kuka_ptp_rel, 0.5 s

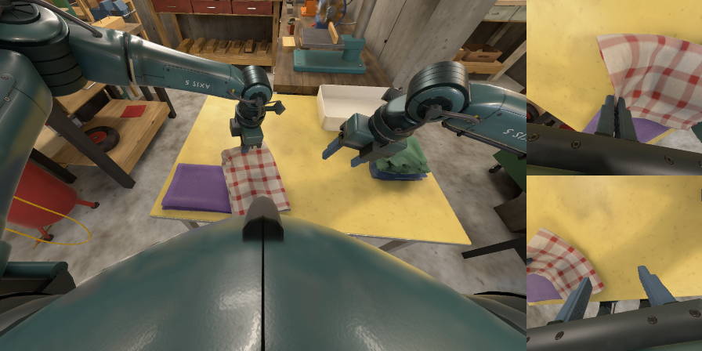R joints 74 64 -71 131 -100 80 73, 393 -192 993, 25 23 -94, -10 -96 -26, 69. L joints 102 13 -114 90 -89 77 2, 486 56 933, 15 19 -97, -94 -27 -20, 4. Torso joints 407. Base. Head 0 54. Camera 102 0 1325, 58 0 -81, 0 -100 0

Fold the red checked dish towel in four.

L: PTP_REL {A1 6.09, A2 0.41, A3 3.39, A4 8.09, A5 2.49, A6 4.42, A7 4.31}
L: GRIP(6.0)
